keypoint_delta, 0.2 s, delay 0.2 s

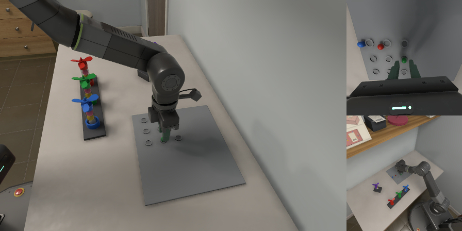R -4 528 426, 0 100 0, 34 0 -94, 26. Base. Camera 573, 3 72 69, 100 -5 0

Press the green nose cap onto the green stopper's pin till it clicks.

R500516500 B500500500
